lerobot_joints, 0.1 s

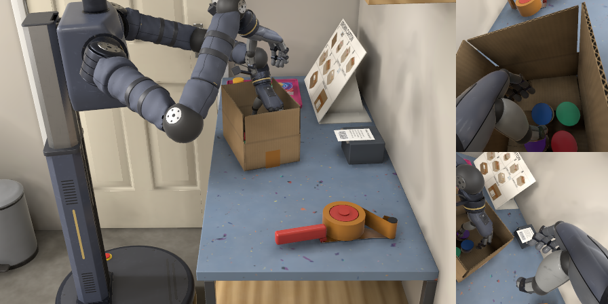R joints 66 55 -28 115 79 -94 17, 502 -249 362, 8 4 -100, 87 49 9, 60, tips 15 9 125, 21 84 125, 4 84 125, -12 85 121, -27 87 109. L joints 69 12 -78 80 76 -63 9, 523 -90 94, -24 0 -97, -52 84 13, 59, tips 15 -10 124, 21 -83 126, 4 -84 125, -13 -84 122, -28 -86 109. Torso joints 735. Base. Camera 209 -1649 889, 11 87 -49, 99 -15 -4
{"right_j1.pos": 65.9, "right_j2.pos": 55.3, "right_j3.pos": -27.6, "right_j4.pos": 114.8, "right_j5.pos": 79.0, "right_j6.pos": -94.1, "right_j7.pos": 17.3, "right_grip.pos": 62, "right_thumb_x.pos": 14.8, "right_thumb_y.pos": 9.2, "right_thumb_z.pos": 124.5, "right_index_x.pos": 20.6, "right_index_y.pos": 84.0, "right_index_z.pos": 125.1, "right_middle_x.pos": 4.0, "right_middle_y.pos": 84.3, "right_middle_z.pos": 125.0, "right_ring_x.pos": -12.2, "right_ring_y.pos": 84.6, "right_ring_z.pos": 121.4, "right_little_x.pos": -27.0, "right_little_y.pos": 87.3, "right_little_z.pos": 109.2, "left_j1.pos": 69.0, "left_j2.pos": 12.5, "left_j3.pos": -77.6, "left_j4.pos": 79.6, "left_j5.pos": 75.8, "left_j6.pos": -62.9, "left_j7.pos": 9.1, "left_grip.pos": 61, "left_thumb_x.pos": 14.9, "left_thumb_y.pos": -9.6, "left_thumb_z.pos": 124.1, "left_index_x.pos": 21.1, "left_index_y.pos": -83.4, "left_index_z.pos": 125.5, "left_middle_x.pos": 3.8, "left_middle_y.pos": -83.6, "left_middle_z.pos": 125.1, "left_ring_x.pos": -12.6, "left_ring_y.pos": -84.1, "left_ring_z.pos": 121.5, "left_little_x.pos": -27.7, "left_little_y.pos": -86.4, "left_little_z.pos": 108.8, "t1.pos": 735.2, "forward.pos": 0.0, "left.pos": 0.0, "turn_left.pos": 0.0}

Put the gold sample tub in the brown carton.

{"right_j1.pos": 66.1, "right_j2.pos": 55.2, "right_j3.pos": -27.7, "right_j4.pos": 114.6, "right_j5.pos": 79.1, "right_j6.pos": -94.2, "right_j7.pos": 17.3, "right_grip.pos": 63, "right_thumb_x.pos": 14.9, "right_thumb_y.pos": 9.4, "right_thumb_z.pos": 124.6, "right_index_x.pos": 20.6, "right_index_y.pos": 83.9, "right_index_z.pos": 125.1, "right_middle_x.pos": 3.8, "right_middle_y.pos": 84.4, "right_middle_z.pos": 125.8, "right_ring_x.pos": -12.1, "right_ring_y.pos": 83.9, "right_ring_z.pos": 121.1, "right_little_x.pos": -27.0, "right_little_y.pos": 87.3, "right_little_z.pos": 109.2, "left_j1.pos": 75.0, "left_j2.pos": 12.6, "left_j3.pos": -74.8, "left_j4.pos": 81.9, "left_j5.pos": 79.8, "left_j6.pos": -68.7, "left_j7.pos": 11.7, "left_grip.pos": 61, "left_thumb_x.pos": 15.1, "left_thumb_y.pos": -9.7, "left_thumb_z.pos": 124.1, "left_index_x.pos": 21.0, "left_index_y.pos": -83.5, "left_index_z.pos": 125.5, "left_middle_x.pos": 3.8, "left_middle_y.pos": -83.4, "left_middle_z.pos": 125.1, "left_ring_x.pos": -12.5, "left_ring_y.pos": -83.9, "left_ring_z.pos": 121.4, "left_little_x.pos": -27.7, "left_little_y.pos": -86.5, "left_little_z.pos": 108.8, "t1.pos": 733.8, "forward.pos": 0.0, "left.pos": 0.0, "turn_left.pos": 0.0}
